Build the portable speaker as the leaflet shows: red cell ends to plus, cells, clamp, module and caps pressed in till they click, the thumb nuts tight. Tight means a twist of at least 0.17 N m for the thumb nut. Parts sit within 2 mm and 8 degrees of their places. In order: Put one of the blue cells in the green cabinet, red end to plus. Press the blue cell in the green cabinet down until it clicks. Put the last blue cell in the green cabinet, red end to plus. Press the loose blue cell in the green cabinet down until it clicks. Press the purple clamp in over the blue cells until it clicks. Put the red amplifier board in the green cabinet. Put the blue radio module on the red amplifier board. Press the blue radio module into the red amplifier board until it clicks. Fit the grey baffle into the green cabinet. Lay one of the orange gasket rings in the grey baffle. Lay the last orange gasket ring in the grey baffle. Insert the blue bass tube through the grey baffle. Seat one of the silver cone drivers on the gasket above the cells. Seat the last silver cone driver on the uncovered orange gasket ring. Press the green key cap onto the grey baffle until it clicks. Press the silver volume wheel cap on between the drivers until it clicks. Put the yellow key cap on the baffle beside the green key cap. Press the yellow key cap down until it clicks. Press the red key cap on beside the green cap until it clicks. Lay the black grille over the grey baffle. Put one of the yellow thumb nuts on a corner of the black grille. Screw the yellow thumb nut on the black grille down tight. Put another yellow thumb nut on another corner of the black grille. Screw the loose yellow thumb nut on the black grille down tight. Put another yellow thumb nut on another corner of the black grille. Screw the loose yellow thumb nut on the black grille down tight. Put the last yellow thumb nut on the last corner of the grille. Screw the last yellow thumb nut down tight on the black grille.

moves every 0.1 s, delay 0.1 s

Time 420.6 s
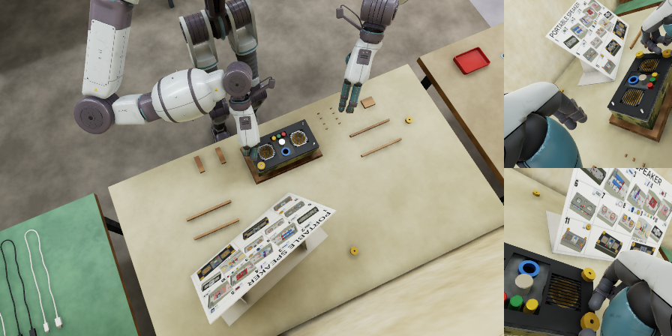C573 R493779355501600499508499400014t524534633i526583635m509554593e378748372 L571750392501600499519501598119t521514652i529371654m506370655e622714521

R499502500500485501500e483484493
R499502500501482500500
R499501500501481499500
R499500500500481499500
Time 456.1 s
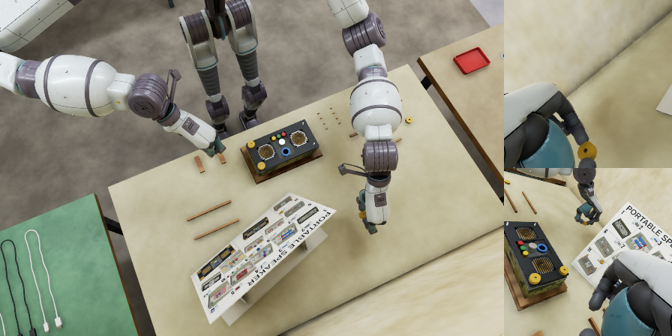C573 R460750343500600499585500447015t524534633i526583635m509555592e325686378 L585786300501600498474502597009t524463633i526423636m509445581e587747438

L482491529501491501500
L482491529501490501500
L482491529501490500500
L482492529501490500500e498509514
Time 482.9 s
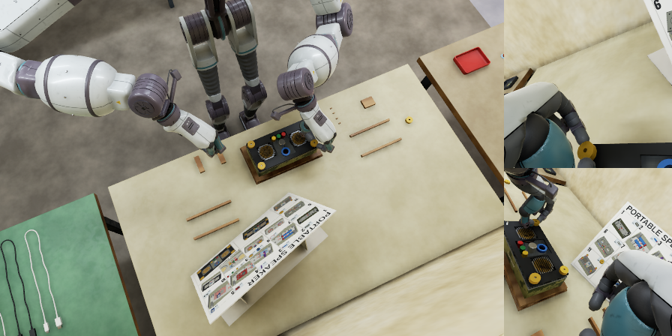C573 R460750343500600499585500447015t524534633i526583635m509555592e325686378 L548780358502600497419503559008t522462633i528423636m508445590e570770472

Lt495493499i505507498
Lt496492499i504507498
Lt497492499i503508498
hold
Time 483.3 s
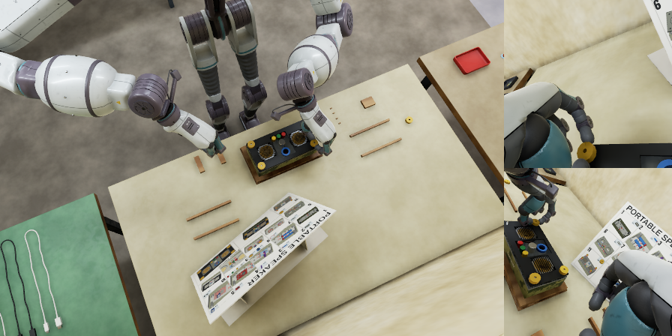C573 R460750343500600499585500447015t524534633i526583635m509555592e325686378 L548780358502600497419503559004t515459633i535425636m508445590e570770472

Lt496500500i502501500
Lt495503500i503498500
Li503497500
Lt502505500i499496500
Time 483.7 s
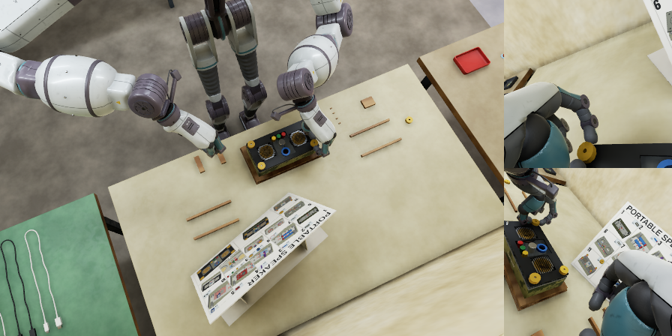C573 R460750343500600499585500447015t524534633i526583635m509555592e325686378 L548780358502600498419503559003t509459633i541426636m508445590e570770472

Lt509505500i493494500
Lt514505500i488494500
Lt512503499i488496499
Lt507500499i492501499
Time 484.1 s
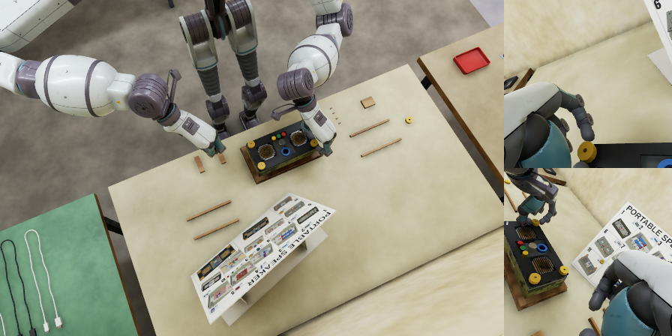C573 R460750343500600499585500447015t524534633i526583635m509555592e325686378 L548780358502600497419503559012t520465633i532419636m508445590e570770472

Lt503497499i497505499
Lt501494499i500508499
Lt500494499i501507499
Lt499495499
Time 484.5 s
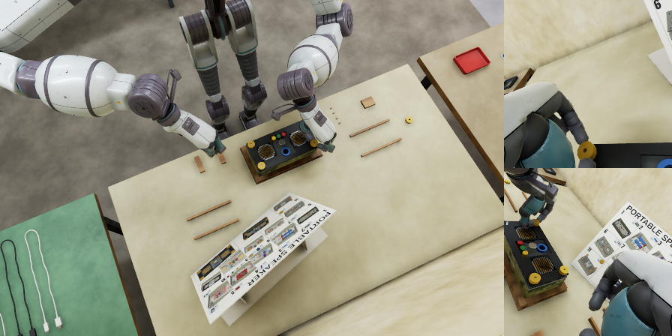C573 R460750343500600499585500447015t524534633i526583635m509555592e325686378 L548780358502600497419503559009t524463632i526422635m508445590e570770472

Lt498495499i503505498
Lt497494499i504505498
Lt496494499i505506498
Lt495493498i505507498
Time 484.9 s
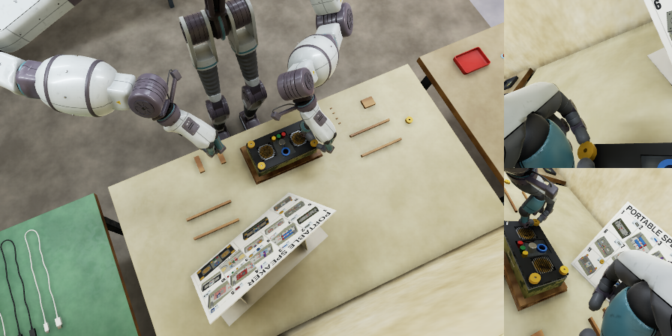C573 R460750343500600499585500447015t524534633i526583635m509555592e325686378 L548780358502600497419503559008t521462633i530423636m508445590e570770472

Lt495493499i504508498
Lt496492499i503508498
hold
Lt497498500i502502500
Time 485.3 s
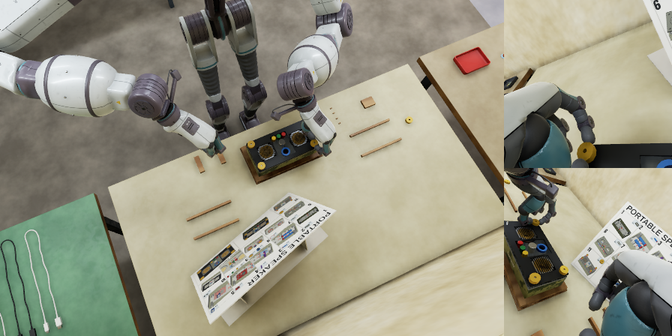C573 R460750343500600499585500447015t524534633i526583635m509555592e325686378 L548780357502600497419503559003t514459633i537426636m508445590e570770472

Lt496501500i503499500
Lt496503500i504498500
Lt499505500i501497499
Lt506505500i495495500
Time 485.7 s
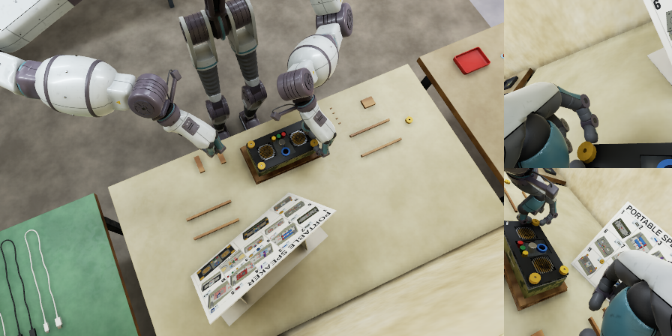C573 R460750343500600499585500447015t524534633i526583635m509555592e325686378 L548780358502600498419503559003t509459633i541426636m508445590e570770472

Lt512505500i489494500
Lt513504500i487495500
Lt509502499i491498499
Lt505498499i496503499
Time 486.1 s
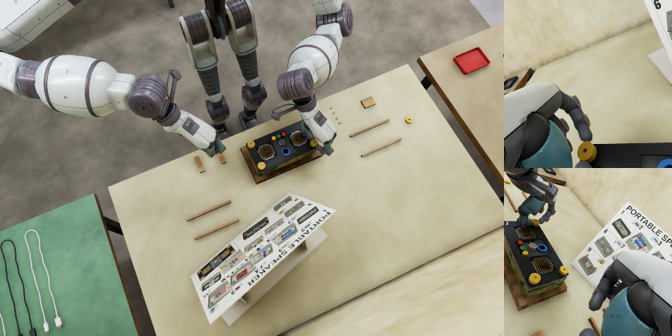C573 R460750343500600499585500447015t524534633i526583635m509555592e325686378 L548780358502600497419503559012t520465633i531419636m508445590e570770472

Lt502495499i499507499
Lt501493499i500508499
Lt499495499i501506499
Lt498495499i502505498
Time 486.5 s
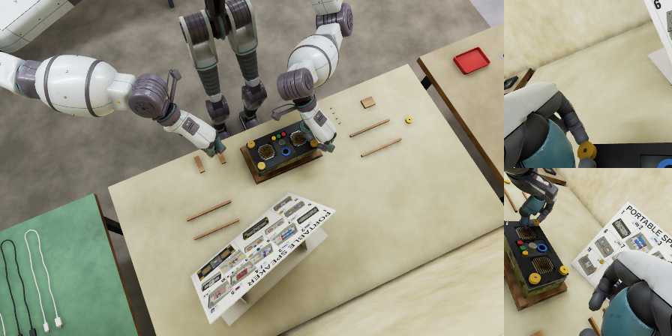C573 R460750343500600499585500447015t524534633i526583635m509555592e325686378 L548780358502600497419503559008t524463633i526423636m508445590e570770472

Lt497495499i504505498
Lt496494499i505506498
Lt495494499i505507498
Lt495493499i504507498
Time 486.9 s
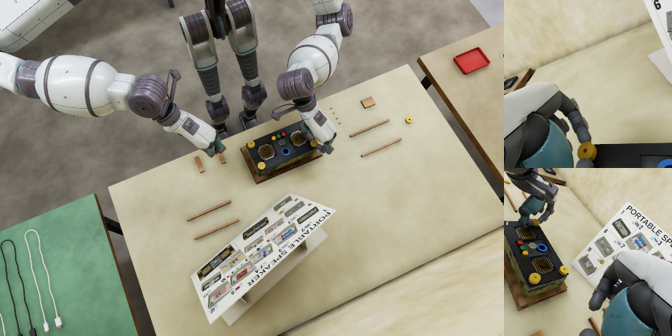C573 R460750343500600499585500447015t524534633i526583635m509555592e325686378 L548780358502600497419503559007t519461633i532424636m508445590e570770472

Lt495492499i503508498
Li502508498
Lt499493499i501507498
Lt497500500i503501500
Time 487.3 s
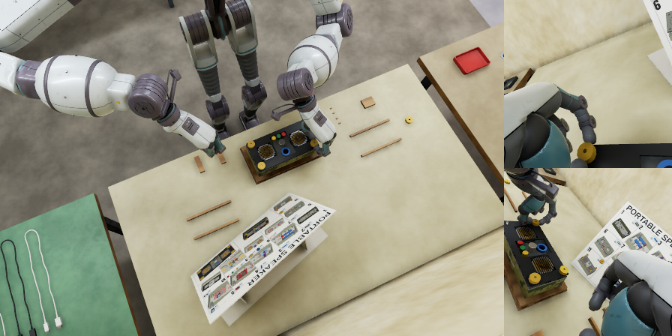C573 R460750343500600499585500447015t524534633i526583635m509555592e325686378 L548779358502600497419503559001t512458633i538427636m508445590e570770472

Lt495503500i503498500
Lt497504500i502497500
Lt502505500i497495500
Lt510505499i492494499
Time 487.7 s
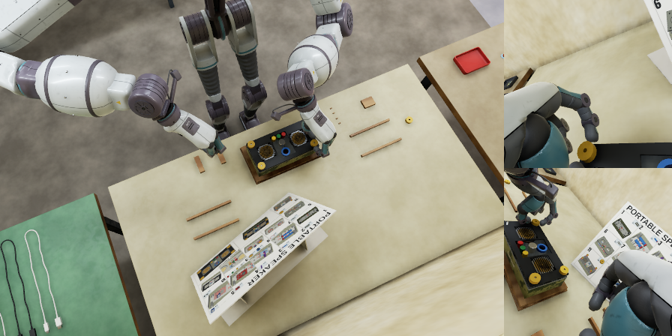C573 R460750343500600499585500447015t524534633i526583635m509555592e325686378 L548780358502600498419503559005t508461633i541425636m508445590e570770472

Lt514504499i488494499
Lt512502500i490497500
Lt507500500i494501500
Lt502496499i497506499
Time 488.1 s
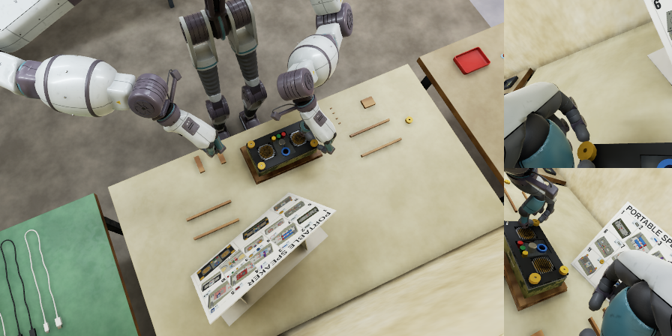C573 R460750343500600499585500447015t524534633i526583635m509555592e325686378 L548780358502600497419503559013t523465633i528418636m508445590e570770472

Lt501494499i499508499
Lt499494499i500507499
Li502505499
Lt498495499i503505498
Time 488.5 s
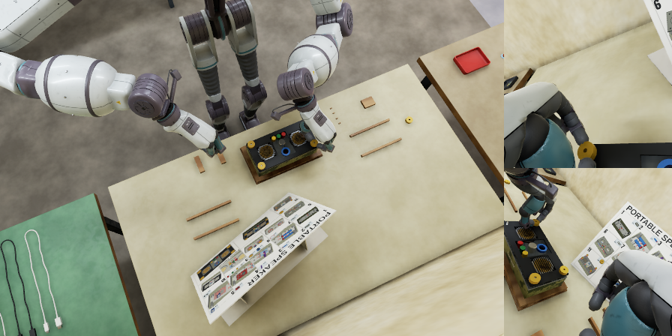C573 R460750343500600499585500447015t524534633i526583635m509555592e325686378 L548780358502600497419503559009t524463633i526423636m508445590e570770472

Lt496494499i504505498
Lt495494498i505506498
Lt495493498i505507498
Lt496492498i504508498
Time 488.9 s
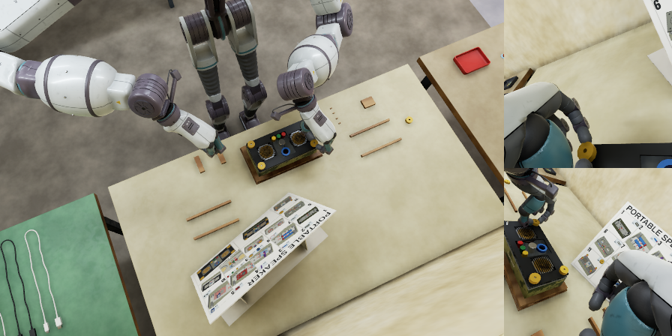C573 R460750343500600499585500447015t524534633i526583635m509555592e325686378 L548780358502600497419503559007t518461633i532424636m508445590e570770472

Lt497492499i503507498
Lt498493499i501507498
Lt497499500i503502500
Lt495502500i503499500
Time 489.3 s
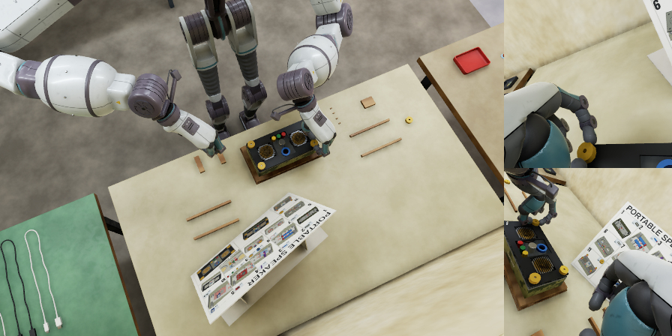C573 R460750343500600499585500447015t524534633i526583635m509555592e325686378 L548780358502600497419503559001t512458633i539427636m508445590e570770472

Lt496503500i503497500
Lt500505500i499496499
Lt507505500i494494500
Lt513505500i489494500
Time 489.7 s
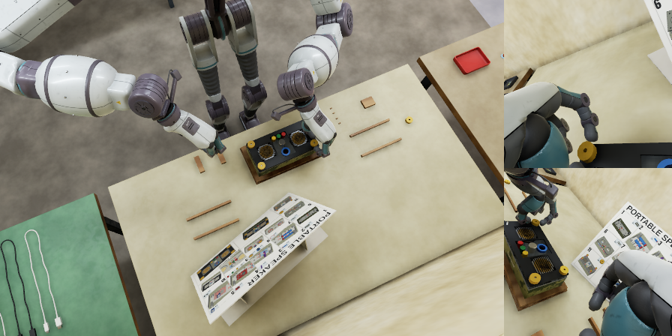C573 R460750343500600499585500447015t524534633i526583635m509555592e325686378 L548780358502600497419503559007t510462633i540424635m508445590e570770472

Lt513503500i488495500
Lt509501500i492500500
Lt504498499i497504499
Lt501494499i499508499
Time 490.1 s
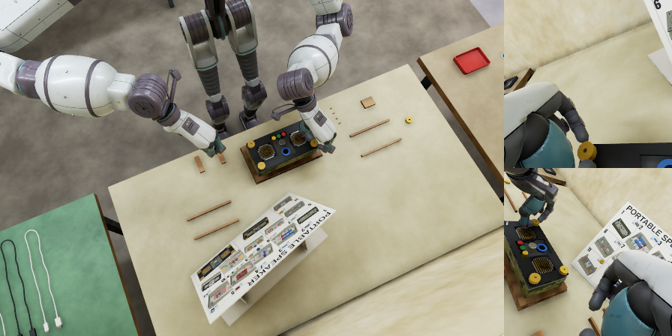C573 R460750343500600499585500447015t524534633i526583635m509555592e325686378 L548780358502600497419503559012t524465633i527420636m508445590e570770472

Lt499494499i500507499
Li501506499
Lt498495499i502505498
Lt497495499i504505498
Lt496494499i505506498
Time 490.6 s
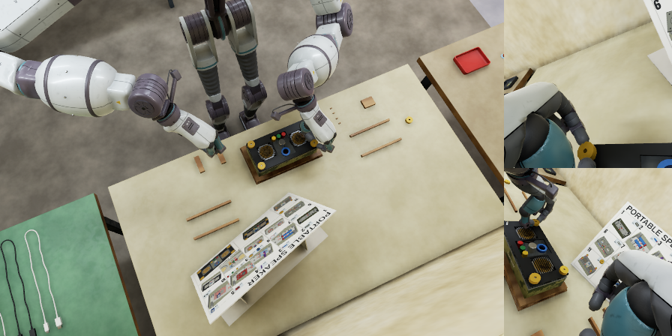C573 R460750343500600499585500447015t524534633i526583635m509555592e325686378 L548780358502600497419503559008t523463633i527423636m508445590e570770472

L500501500t495493498i505507498
Lt495492498i504508498
Lt496492498i503508498
Lt497492499i502508498
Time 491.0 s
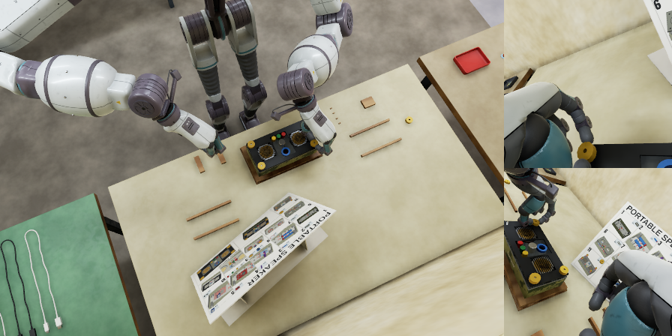C573 R460750343500600499585500447015t524534633i526583635m509555592e325686378 L548780358502600497419503559005t515460633i535425636m508445590e570770472

Lt497498500i503503499
Lt497501500i503500499
Lt496503500i503497500
Lt498504500i501496500
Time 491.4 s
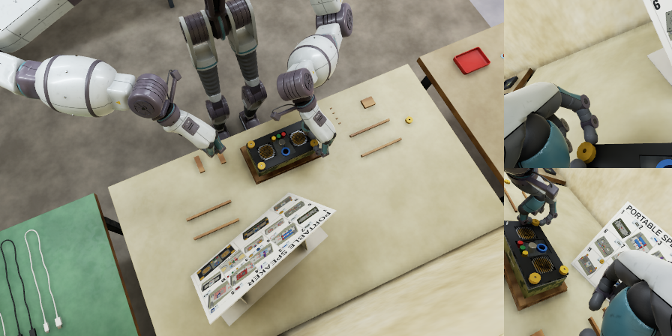C573 R460750343500600499585500447015t524534633i526583635m509555592e325686378 L548780358502600497419503559002t510459633i540427635m508445590e570770472

Lt504505500i496495500
Lt511505500i490494500
Lt514504500i488495500
Li490498500
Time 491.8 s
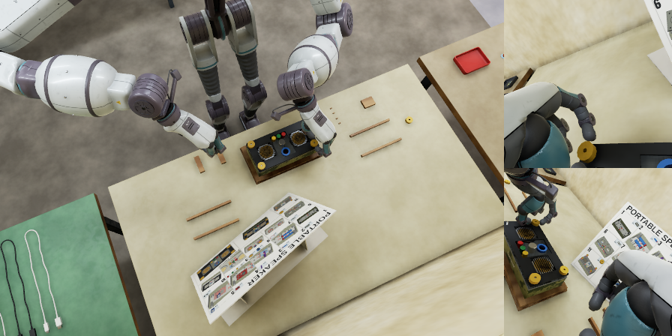C573 R460750343500600499585500447015t524534633i526583635m509555592e325686378 L548780358502600497419503559010t514463633i536421636m508445590e570770472

Lt506499499i495502499
Lt502495499i498506499
Lt501493499i500508499
Lt499494499i501506499
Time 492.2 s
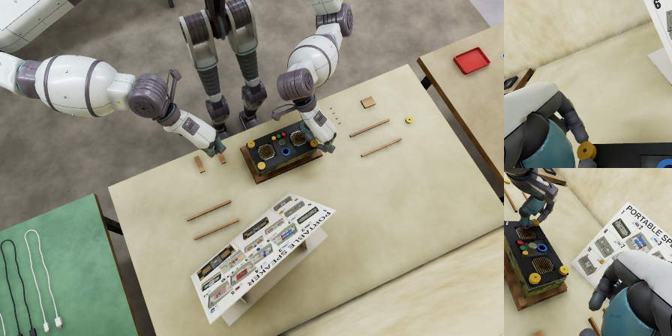C573 R460750343500600499585500447015t524534633i526583635m509555592e325686378 L548780358502600497419503559011t524464632i527421635m508445590e570770472

Lt498495499
Lt497495499i503505498
Lt496495499i504506498
Lt495494498i505506498
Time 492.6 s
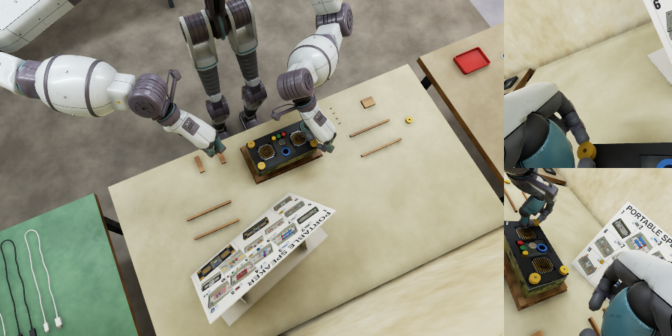C573 R460750343500600499585500447015t524534633i526583635m509555592e325686378 L548780358502600497419503559008t522462633i528423636m508445590e570770472

Lt495493498i505507498
Lt495492499i504508498
Lt497492499i503508498
Lt498493499
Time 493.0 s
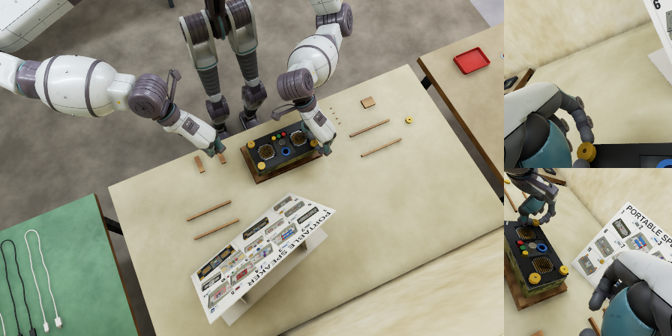C573 R460750343500600499585500447015t524534633i526583635m509555592e325686378 L548780357502600497419503559003t514459633i536426636m508445590e570770472

Lt497499500i502501500
Lt495502500i503498500
Lt497503500i503497500
Lt502505500i499495500
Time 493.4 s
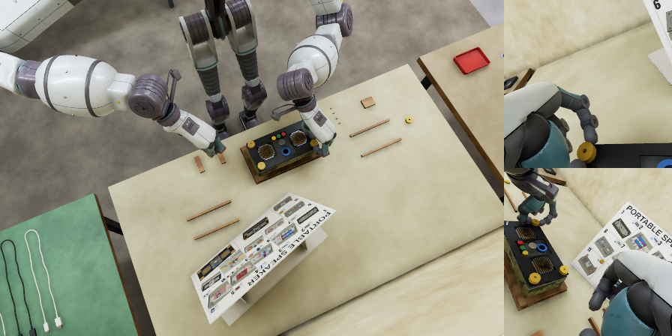C573 R460750343500600499585500447015t524534633i526583635m509555592e325686378 L548780358502600497419503559002t510458633i540426636m508445590e570770472

Lt508505500i492494500
Lt513505500i488494500
Lt512504500i488496500
Lt507500499i493501499
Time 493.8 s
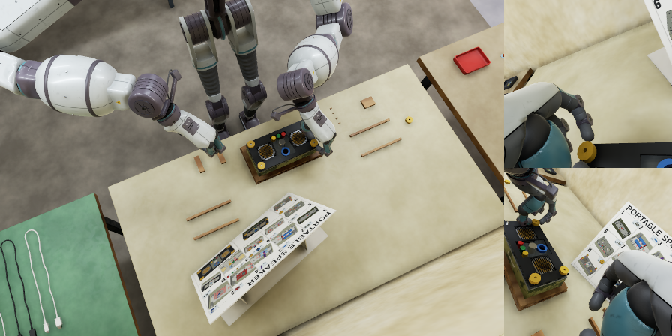C573 R460750343500600499585500447015t524534633i526583635m509555592e325686378 L548780358502600497419503559012t519465633i531419636m508445590e570770472

Lt503497499i497505499
Lt501494499i500508499
Lt500494499i501507499
Lt499495499
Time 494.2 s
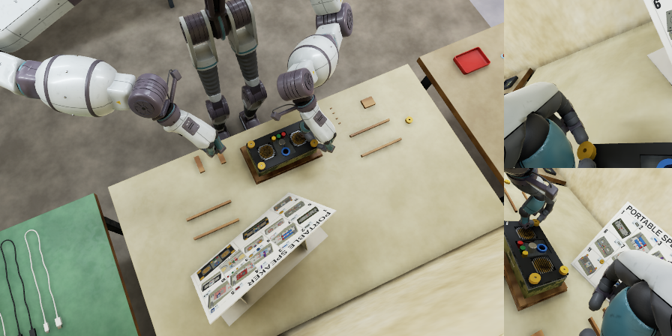C573 R460750343500600499585500447015t524534633i526583635m509555592e325686378 L548780358502600497419503559010t524463633i526422635m508445590e570770472

Lt498495499i502505498
Lt497494499i504505498
Lt496494498i505506498
Lt495493498i505507498
